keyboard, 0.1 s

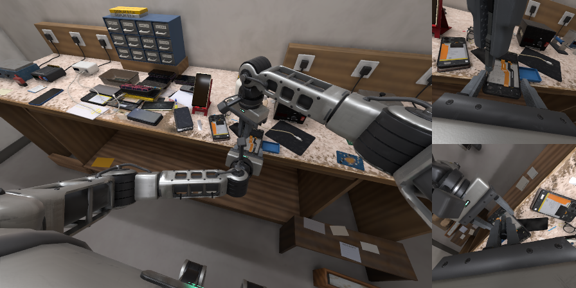R 94 388 391, 0 100 0, -63 0 78, 11. L 124 469 391, 34 37 87, 93 1 -36, 74. Camera 508, 0 75 66, 100 0 0

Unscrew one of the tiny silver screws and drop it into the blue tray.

R> e13 x11 L> x10
